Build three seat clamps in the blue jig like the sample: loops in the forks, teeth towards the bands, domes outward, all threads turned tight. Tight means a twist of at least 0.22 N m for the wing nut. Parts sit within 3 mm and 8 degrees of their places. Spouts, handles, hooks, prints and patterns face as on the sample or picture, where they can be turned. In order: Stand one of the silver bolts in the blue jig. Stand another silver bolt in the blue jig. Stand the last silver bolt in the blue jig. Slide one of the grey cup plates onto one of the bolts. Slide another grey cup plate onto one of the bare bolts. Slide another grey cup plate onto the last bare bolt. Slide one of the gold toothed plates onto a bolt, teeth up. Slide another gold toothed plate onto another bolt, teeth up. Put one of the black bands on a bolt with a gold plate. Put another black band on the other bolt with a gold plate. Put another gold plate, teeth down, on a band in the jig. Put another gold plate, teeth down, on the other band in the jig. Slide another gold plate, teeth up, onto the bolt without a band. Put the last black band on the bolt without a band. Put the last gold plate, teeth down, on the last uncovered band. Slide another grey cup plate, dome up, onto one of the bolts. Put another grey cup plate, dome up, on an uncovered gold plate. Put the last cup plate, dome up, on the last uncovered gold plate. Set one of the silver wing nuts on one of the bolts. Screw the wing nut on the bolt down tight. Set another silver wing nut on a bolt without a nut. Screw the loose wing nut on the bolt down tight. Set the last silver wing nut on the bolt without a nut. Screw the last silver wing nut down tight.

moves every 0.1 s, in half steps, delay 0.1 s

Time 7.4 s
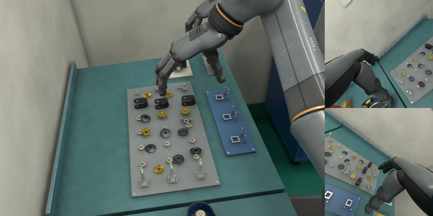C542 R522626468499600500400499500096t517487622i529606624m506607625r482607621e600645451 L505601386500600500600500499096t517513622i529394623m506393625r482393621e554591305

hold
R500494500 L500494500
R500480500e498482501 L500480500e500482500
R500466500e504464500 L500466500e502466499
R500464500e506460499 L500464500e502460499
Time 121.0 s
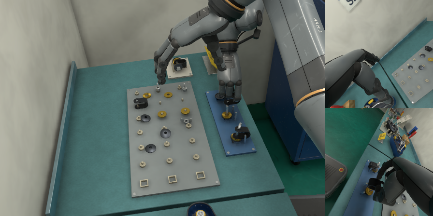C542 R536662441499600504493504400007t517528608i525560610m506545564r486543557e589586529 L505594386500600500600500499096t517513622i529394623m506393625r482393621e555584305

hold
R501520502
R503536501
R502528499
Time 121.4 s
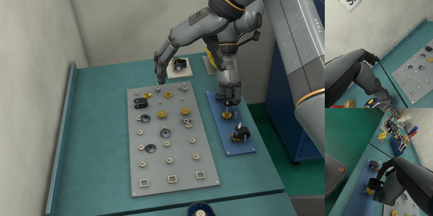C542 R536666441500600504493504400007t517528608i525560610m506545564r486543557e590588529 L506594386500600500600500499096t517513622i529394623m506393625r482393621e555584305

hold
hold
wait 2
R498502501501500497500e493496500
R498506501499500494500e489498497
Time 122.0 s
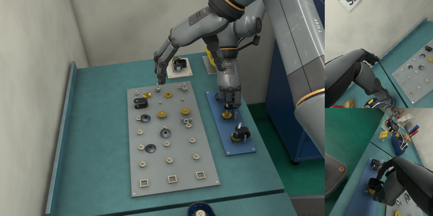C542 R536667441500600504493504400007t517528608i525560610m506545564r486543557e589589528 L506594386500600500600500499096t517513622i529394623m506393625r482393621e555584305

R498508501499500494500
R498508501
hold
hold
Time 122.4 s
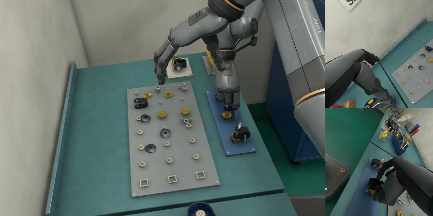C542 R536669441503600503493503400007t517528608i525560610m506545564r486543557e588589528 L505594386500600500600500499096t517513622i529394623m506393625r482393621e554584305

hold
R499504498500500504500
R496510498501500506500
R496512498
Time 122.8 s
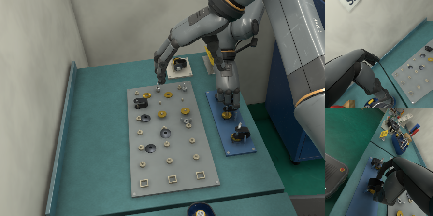C542 R535670441500600504493504400007t517528608i525560610m506545564r486543557e588590528 L505594386500600500600500499096t517513622i529394623m506393625r482393621e554584305

R494512499
R496512500
R498512501
R503508501
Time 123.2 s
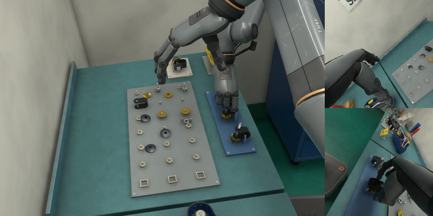C542 R535672441500600504493504400007t517528608i525560610m506545564r486543557e588591527 L506594386500600500600500499096t517513622i529394623m506393625r482393621e554584305

R504504500
R504502500
R506502501
R506502501
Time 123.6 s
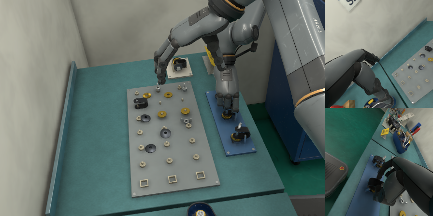C542 R536673441500600504493504400007t517528608i525560610m506545564r486543557e588592527 L505594386500600500600500499096t517513622i529394623m506393625r482393621e554584305

R504502500
hold
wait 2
Rt501509497i499491495
Rt499500500i500499500
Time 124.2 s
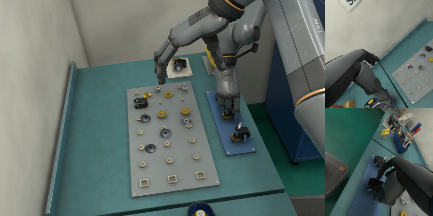C542 R536674441500600504493504400007t517528608i525560610m506545564r486543557e589592527 L505594386500600500600500499096t517513622i529394623m506393625r482393621e554584305

Rt500499500i500501500
R500500500t500498500i500502500
Rt501496500i501506500m500500502r500499501
Rt501492500i501510500m500499506r500499505
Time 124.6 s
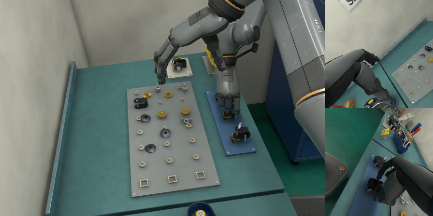C542 R536674441500600504493504400009t516527608i525560610m506545564r486543557e589592527 L505594386500600500600500499096t517513622i529394623m506393625r482393621e554584305

Rt501492499i501511499m500500506r500499505
Rt500496499m500500506r500499505
Rm500500506r500499505
Rm500500507r500499504
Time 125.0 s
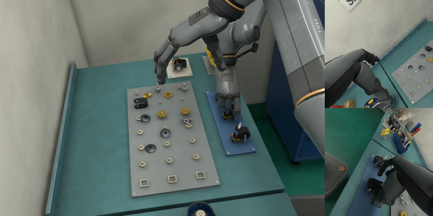C542 R536673441500600504493504400023t517519608i526573609m506544570r487541563e589592527 L506594386500600500600500499096t517513622i529394623m506393625r482393621e554584305

Rm500500506
Rm500501505r500500501
Rm500501506r500500501
hold
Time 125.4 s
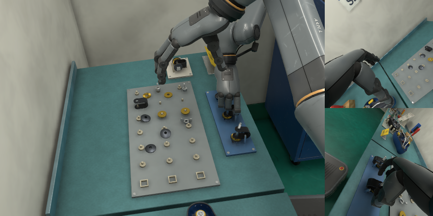C542 R536673441499600504493504400022t517519607i526573609m506543573r487540566e589592527 L506594386500600500600500499096t517513622i529394623m506393625r482393621e555584305

R498498501
R491482501m500502505
R464474499500502500500
R429478500m500500499
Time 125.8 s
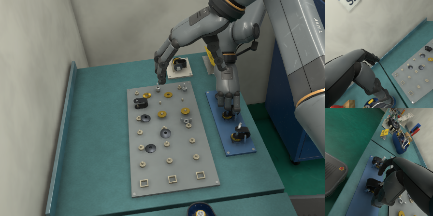C542 R535671441500600504493504400023t517519607i526573609m506544578r487540567e588591527 L506594386500600500600500499096t517513622i529394623m506393625r482393621e554584305

R405490503498504501500m500499497
R393506510497506499500m500499497
R392514516497508499500
R392516516497510502500
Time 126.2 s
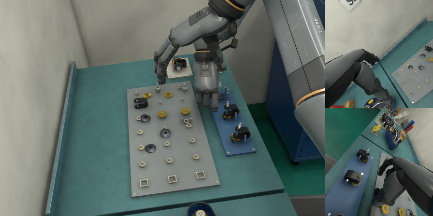C542 R517669442500600503490503401023t517519607i526573609m506544576r487540567e579593522 L505594386500600500600500499096t517513622i529394623m506393625r482393621e554584305

R392516516497510502500
R393518518497510502500
R393516518497508502500
R397516517498508501500
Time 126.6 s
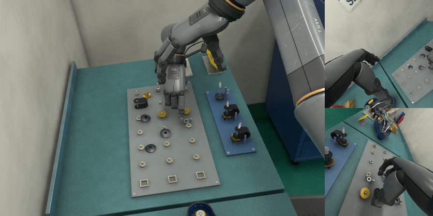C542 R494672445500600500483500401022t517519607i526573609m506544575r487540567e568599513 L506594386500600500600500499096t517513622i529394623m506393625r482393621e554584305

R412514515499506503500
R436510512499504503500
R462506507
R484502505
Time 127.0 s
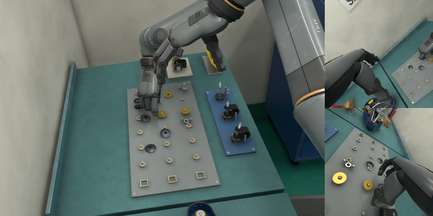C542 R474675448500600498479498402022t517519607i526573609m506544575r487540567e557601498 L505594386500600500600500499096t517513622i529394623m506393625r482393621e554584305

Re496492500
hold
hold
hold
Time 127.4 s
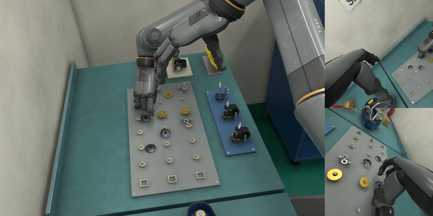C542 R473676449499600498479498402022t517519607i526573609m506544575r487540567e556600498 L506594386500600500600500499096t517513622i529394623m506393625r482393621e555584305

R515508498
R528516496
R532524499
R529528501
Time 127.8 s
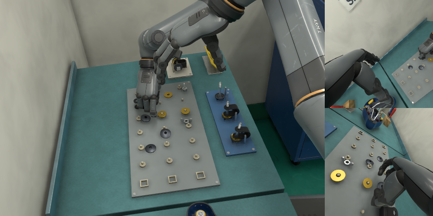C542 R477678448499600498479498402022t517519607i526573609m506544575r487540567e559601501 L505594386500600500600500499096t517513622i529394623m506393625r482393621e555584305

R518528498
R508524497
R499514498
hold
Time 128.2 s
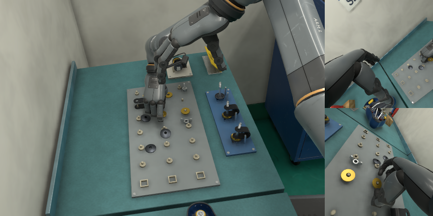C542 R480683448499600498479498402022t517519607i526573609m506544575r487540567e560603501 L505594386500600500600500499096t517513622i529394623m506393625r482393621e555584305

hold
hold
hold
Rt500503500i500497500
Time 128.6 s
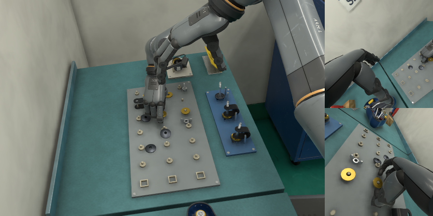C542 R480684448499600498479498402022t517519607i526573609m506544575r487540567e560604501 L506594386500600500600500499096t517513622i529394623m506393625r482393621e555584305

Rt500505500i499495500
hold
Ri499495500
Rt500502500i499495500
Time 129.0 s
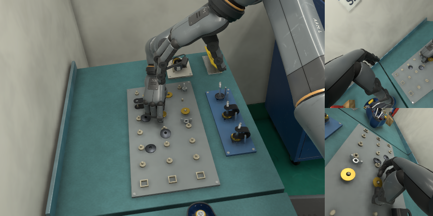C542 R480684448499600498479498402015t517524608i526568609m506544575r487540567e560604501 L505594386500600500600500499096t517513622i529394623m506393625r482393621e555584305

Rt500502500i499495500
Rt500499500i500499500
Rt501501499i500499499m500500499r500500499
Rt501503499i500497498m500500497r500500497
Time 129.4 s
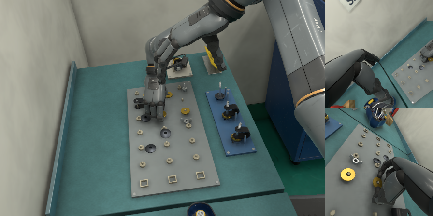C542 R480683448499600498479498402014t517524608i526565609m506544575r487540567e560603501 L505594386500600500600500499096t517513622i529394623m506393625r482393621e555584305

hold
Rt500503499i500496499m500500497r500500497
Rm500500497r500500497
Rm500500497r500500497
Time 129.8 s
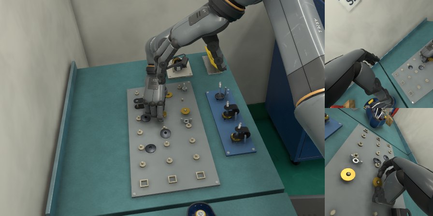C542 R480683448499600498479498402012t517526607i526565609m506544572r487540563e560603501 L506594386500600500600500499096t517513622i529394623m506393625r482393621e555584305

R500500500m500500497r500500497
R500492500
R502484499m500500497r500501498
R503474498
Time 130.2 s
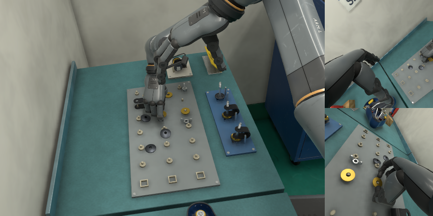C542 R480682448499600498479498402012t517526607i526565609m506544568r487541559e561603502 L505594386500600500600500499096t517513622i529394623m506393625r482393621e555584305

R510468494
R534468479501498502500m500501498r500501499
R561472462502496503500
R580476447500494504500
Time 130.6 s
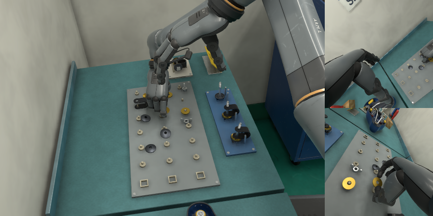C542 R487676444498600499480499402012t517526607i526565609m506545565r487542558e565601508 L505594386500600500600500499096t517513622i529394623m506393625r482393621e555584305

R587474443499492506500e533488538
R589476442499492506500
R589478442499492506500
R589478439498492504500
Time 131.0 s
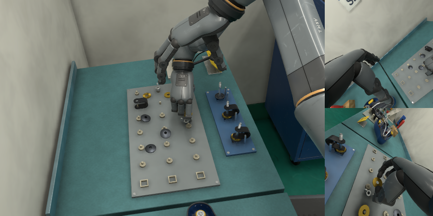C542 R505670431493600499486498401012t517526607i526565609m506545565r487542558e572599515 L505594386500600500600500499096t517513622i529394623m506393625r482393621e555584305

R588476440498492504500
R585478444500492504500
R579480448500494504500
R562484459499496503500
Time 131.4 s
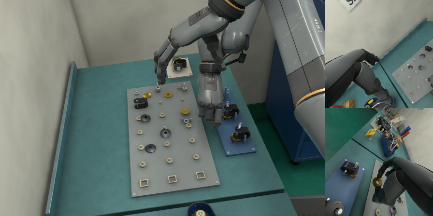C542 R523666419489599498491497400012t517526607i526565609m506545565r487542558e577601517 L506594386500600500600500499096t517513622i529394623m506393625r482393621e555584305

R541490472
R520496487500498500500
R507500496
hold
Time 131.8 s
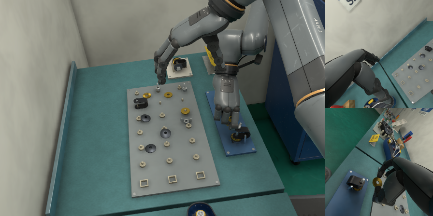C542 R529664415489599498492497400012t517526607i526565609m506545565r487542558e579603517 L505594386500600500600500499096t517513622i529394623m506393625r482393621e555584305

hold
R519502504501500497500
R538506507501500494500
R545510507501500494500
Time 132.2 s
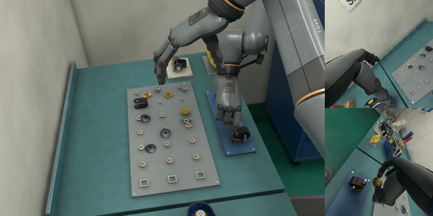C542 R533665416491600498493497400012t517526607i526565609m506545565r487542558e581603518 L505594386500600500600500499096t517513622i529394623m506393625r482393621e555584305

R539512506501500494500
R521510503
R506508501
R496506498
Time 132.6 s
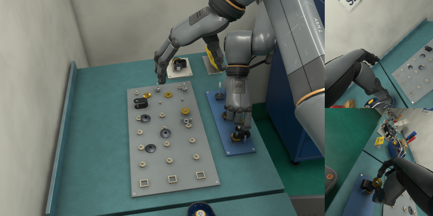C542 R538667417493600499492498400012t517526607i526565609m506545565r487542558e583604519 L506594386500600500600500499096t517513622i529394623m506393625r482393621e555584305

hold
R499504498
hold
R500504500
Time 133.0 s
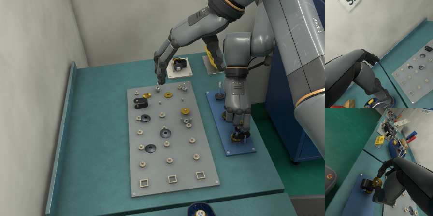C542 R537668417493600499492498400012t517526607i526565609m506545565r487542558e583604518 L505594386500600500600500499096t517513622i529394623m506393625r482393621e555584305

R500504500
hold
hold
hold
R497510499
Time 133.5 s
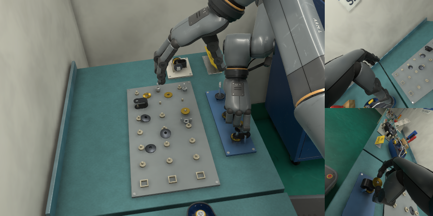C542 R537669417493600499492498400012t517526607i526565609m506545565r487542558e583604518 L505594386500600500600500499096t517513622i529394623m506393625r482393621e555584305

R494520499
R494522499
R496516500
R494510499502500492500
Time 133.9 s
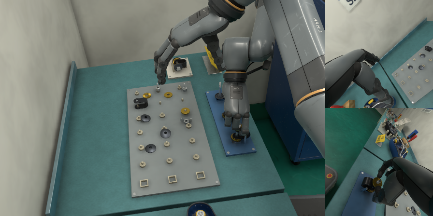C542 R536672416493600498492498400012t517526607i526565609m506545565r487542558e583606517 L505594386500600500600500499096t517513622i529394623m506393625r482393621e555584305

R492506498504500483500
R489502497504500481500
R490504499503500482500
R494502499
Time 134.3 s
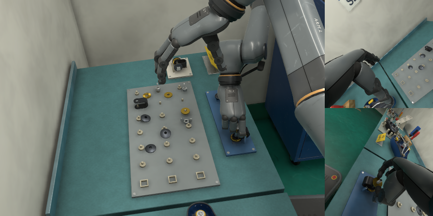C542 R535673416503600501492501400012t517526607i526565609m506545565r487542558e578605515 L506594386500600500600500499096t517513622i529394623m506393625r482393621e555584305

hold
hold
hold
Rt500501500
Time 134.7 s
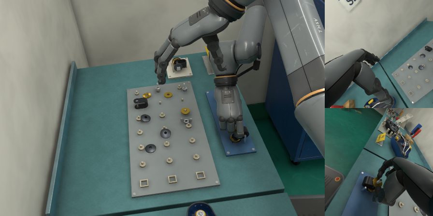C542 R535673416507600501493502400012t517526607i526565609m506545565r487542558e576605514 L506594386500600500600500499096t517513622i529394623m506393625r482393621e555584305

R500502500502500499500i500499500
Rt500499500i500501500
Ri500502500
Rt500497500i500503500
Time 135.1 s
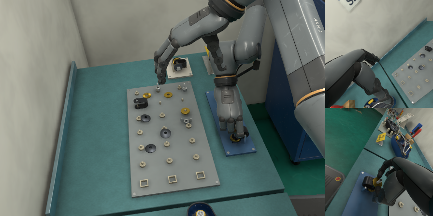C542 R535673416508600502493502400013t517525607i526566609m506545565r487542558e576605514 L506594386500600500600500499096t517513622i529394623m506393625r482393621e555584305

Rt500497500i500503500
Rt500494500i500506500m500500502r500500501
Rt500496500m500499505r500499505
Rm500500506r500498506
